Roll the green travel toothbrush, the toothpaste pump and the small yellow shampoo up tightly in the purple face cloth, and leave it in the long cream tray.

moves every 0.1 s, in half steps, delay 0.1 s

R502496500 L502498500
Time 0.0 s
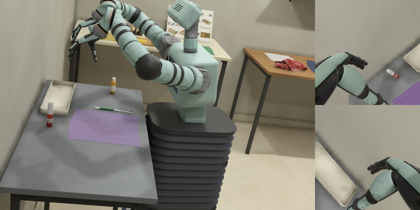C523 R431631729500600500402500479081t513490603i518589604m503590605e486605800 L447625636500600500598500521080t513510603i518411604m503410605e512607585

B497503499
B491510496
B483519492
B474529489
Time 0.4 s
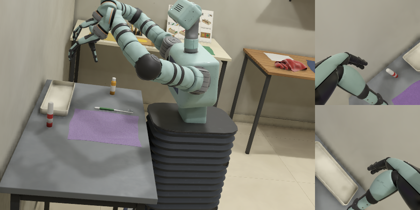C523 R433632729501600500402501480081t513490603i518589604m503590605e488605799 L448626636501600500598499520080t513510603i518411604m503410605e514607584

B467537487
R513492491 L513494491 B463542484
B460545483
B459545483
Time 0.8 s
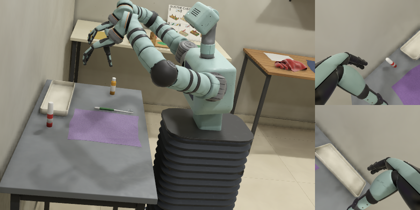C523 R455630720500600500401500484081t513490603i518589604m503590605e509605789 L465625626500600500599500516080t513510603i518411604m503410605e526607573

B461544483
B465540485
B470534487
B476526490
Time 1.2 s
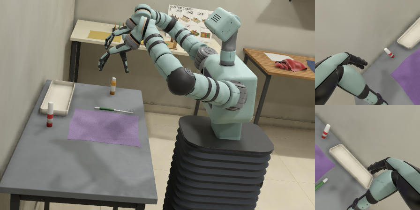C523 R476631711500600500401500489081t513490603i518589604m503590605e534605777 L481625616500600500599500511080t513510603i518411604m503410605e540607561

B485517494
B494507498
hold
hold
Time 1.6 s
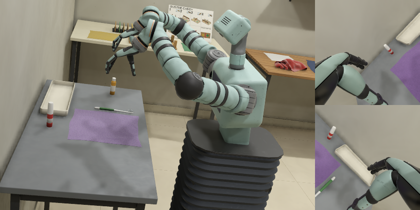C523 R482631707500600500400500491081t513490603i518589604m503590605e544605771 L487625613500600500600500509080t513510603i518411604m503410605e545607555

hold
hold
hold
hold
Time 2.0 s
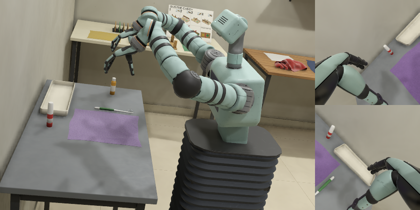C523 R482631708500600500400500491081t513490603i518589604m503590605e544605772 L486625614500600500600500509080t513510603i518411604m503410605e546607555

hold
hold
hold
hold
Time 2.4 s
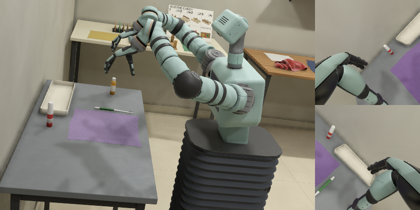C523 R481631708500600500400500491081t513490603i518589604m503590605e544605772 L486625613500600500600500509080t513510603i518411604m503410605e546607555

R506496495498500500500
R505498491492502497500
R505504486485506493500
R504506478477508488500
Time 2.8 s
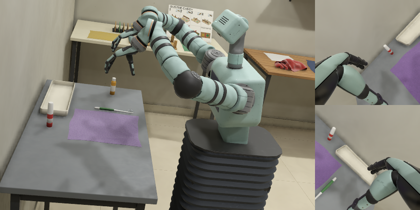C523 R482631706502600496400502492081t513490603i518589604m503590605e544606772 L486625613500600500600500509080t513510603i518411604m503410605e546607555

R505506469468512483500e492510497
R509506461460516480500e494510499
R510504453451520474500e492516499
R509498449445524467500e488522497
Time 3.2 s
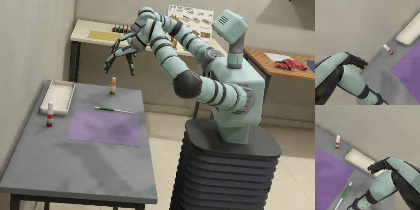C523 R483633698513594469401514500081t513490603i518589604m503590605e542608771 L486625613500600500600500509080t513510603i518411604m503410605e546607555

R509492445438530457500e488528499
R505484443429536450500e488532499
R499472446424540441500e488534499
R492460453419544431500e488534497
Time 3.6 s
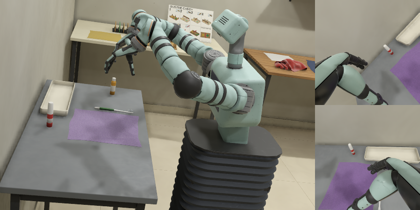C523 R484630684527560424413549508081t513490603i518589604m503590605e540613771 L486625613500600500600500509080t513510603i518411604m503410605e546607555

R480450462414548419500e490538499
R466442477411552408500e490544499
R449440497408552394500e490552499
R430444520401550382500e494552501
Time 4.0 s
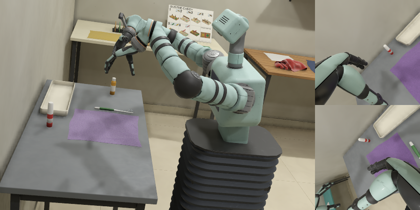C523 R478617677506487401461591485081t513490603i518589604m503590605e538621771 L486625613500600500600500509080t513510603i518411604m503410605e546607555

R412454546396548373500
R400474571393544365500
R394500596385538358500
R390530616376534355500
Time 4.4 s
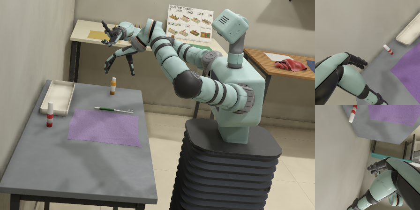C523 R455608690437448443526555421081t513490603i518589604m503590605e538632772 L486625613500600500600500509080t513510603i518411604m503410605e546607555

R395564632368530355500
R408592637359526358500
R429600625356522370500
R452584593361518388500
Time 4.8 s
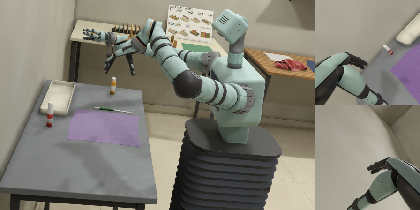C523 R432626720402512486503436423081t513490603i518589604m503590605e540644773 L486625614500600500600500509080t513510603i518411604m503410605e546607555

R474552545373512407500
R488524501385502422500e486540473
R501506470393490429500e481536468
R513498449402480433500e479530466
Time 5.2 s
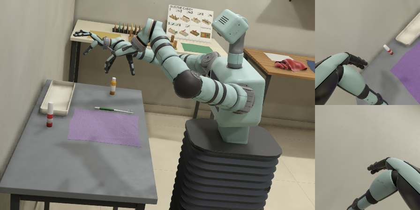C523 R427638727425549456444417502081t513490603i518589604m503590605e540652770 L486625614500600500600500509080t513510603i518411604m503410605e546607555

R524488436408470434500e481524466
R538480430412462438500e481520468
R548468431418456441500e485518469
R555462447429454446500e488518473
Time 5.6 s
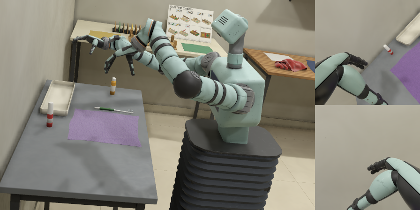C523 R434635712463530412409467526081t513490603i518589604m503590605e537658764 L486625613500600500600500509080t513510603i518411604m503410605e546607555

R557472489448454455500e497516484
R551502552475464468500e508514503
R542532605505480484500e520508520
R538552631522488496500e527502530
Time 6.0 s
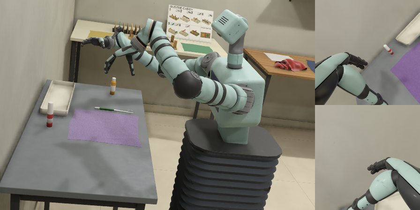C523 R446632714496507400400502504081t513490603i518589604m503590605e537662762 L486625613500600500600500509080t513510603i518411604m503410605e546607555

R542556635528492501500e527496532
R545554624528492501500e525494530
R548546610526492502500e522492526
R549540596524492504500e520492522
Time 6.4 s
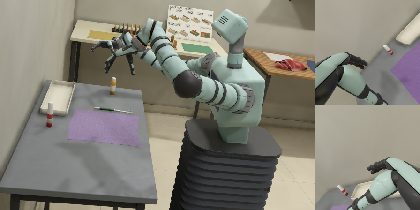C523 R456645742502524403400503498081t513490603i518589604m503590605e544662769 L486625614500600500600500509080t513510603i518411604m503410605e546607555

R548532582522492504500e518492518
R544524568518494502500e514492517
R537520555514494503500e511492513
R530514541512494503500e507490509
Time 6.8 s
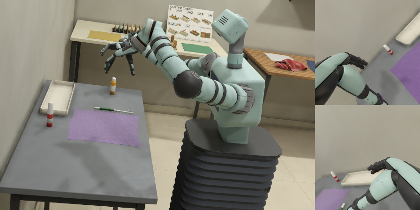C523 R466652759506537407400501493081t513490603i518589604m503590605e549662774 L486625614500600500600500509080t513510603i518411604m503410605e546607555

R522508526510496501500e503494506
R513502513506498501500
R506498503
hold
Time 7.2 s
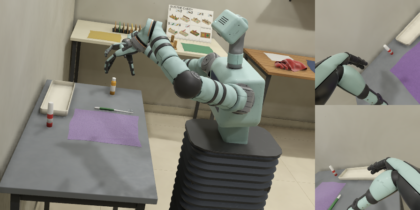C523 R469655765508542410400500491081t513490603i518589604m503590605e551661776 L486625614500600500600500509080t513510603i518411604m503410605e546607555

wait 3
R504494498
R506492495
hold
hold
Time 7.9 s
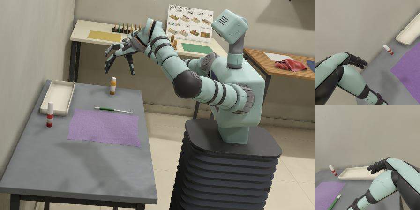C523 R470655765508542410400500491081t513490603i518589604m503590605e551661776 L486625614500600500600500509080t513510603i518411604m503410605e546607555

R504500498m500499500 L502498498m500501500
R502514498t500506501i500494501m500494500 L494506499504498504500t500494501i500506501m500506500
R502534498t500511501i500489501m500488500 L482518498510494505500t500489501i500511501m500512500
R502562496t500512501i500488501m500488500 L468534499519488508500t500488501i500512501m500512500
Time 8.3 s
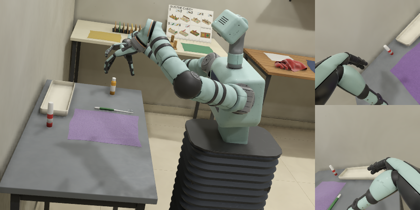C523 R470656765508542410400500491081t513491604i518588605m503588605e551662776 L485626614499600501600501510080t513509604i518412605m503412605e545608555

R503586494t500512500i500488500m500488500 L456544500525484512500t500488500i500511500m500512500
R503592488t500504500i500498500m500499500 L452550498527484514500t500497500i500501500m500501500
R504588482t500513500i500492500m500496500 L450552501528484516500t500488500i500507500m500504500
R506566479t500503500i500498500m500496500 L450552501530484515500t500496500i500503500m500504500
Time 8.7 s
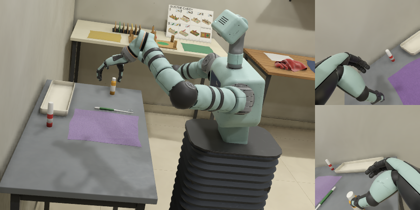C523 R470674763508542410400500491058t513504605i518574606m504575605e553669772 L475635615492598517598505521058t513496605i518426606m503425605e544618553

R506540481t500508500i500495500m500496500 L452552500530484515500
R503518488t501517497i500489499m500492499 L452552500528482516500t500496500i500502500m500502500
Rt500498500i500500499m500499500 L450552503528482516500t501486498i500509499m500504499
Ri500503500 L450552503528484516500t500498500i500501500m500501500
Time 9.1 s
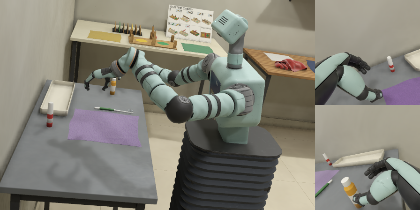C523 R470685760508542410400500491044t513513604i518568606m504571605e554675770 L463647616478591536593509534049t513491605i518429606m504429605e542630553

L450554503528484516500t500504500
L450554503530482515500
L450552504530482515500
L450552504528482518500
